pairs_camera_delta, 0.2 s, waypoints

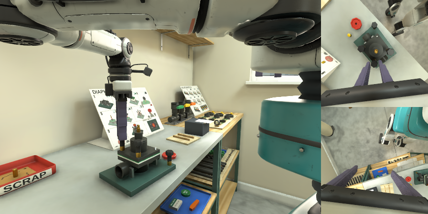R 437 -133 705, 0 99 13, -86 7 -51, 128. L -121 86 549, 0 99 14, 34 13 -93, 32. Base. Camera 1113, 0 -99 -13

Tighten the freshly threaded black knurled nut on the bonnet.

R: position x=+0 y=+0 z=+0 | L: position x=+0 y=+0 z=+0 rotation rx=+0.3 ry=-27.2 rz=-4.1 grip=-16 | base forward=+0 left=+0 turn_left=+0.0
